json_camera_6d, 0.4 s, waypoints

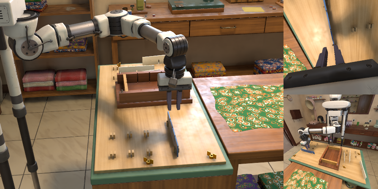R 112 41 1266, 2 88 47, -100 6 -6, 20. Base. Camera 743, -2 -88 -46
{"arm": {"position": [0.112, 0.041, 1.266], "rotation": [0.082, 0.469, -0.880, -0.996, 0.056, -0.063], "gripper": 0.020}, "base": [0.000, 0.000, 0.000]}

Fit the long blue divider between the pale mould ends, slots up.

{"arm": {"position": [0.107, 0.091, 1.243], "rotation": [0.077, 0.464, -0.882, -0.997, 0.055, -0.058], "gripper": 0.020}, "base": [0.000, 0.000, 0.000]}
